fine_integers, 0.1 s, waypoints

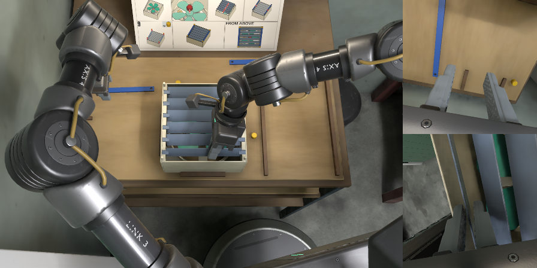R 408 157 130, -32 33 -89, 88 -23 -41, 12. L 605 368 197, 0 0 -100, -97 24 0, 37. Base. Camera 168 260 1045, 30 -9 -95, -25 -97 1
40796,15678,13043,-21501,-15736,946,1182,60469,36784,19721,-19372,24693,42,3685,0,0,0

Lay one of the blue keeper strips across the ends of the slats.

41103,15613,13539,-21558,-15810,831,1182,60719,36469,19306,-19324,24732,33,3655,6,0,0
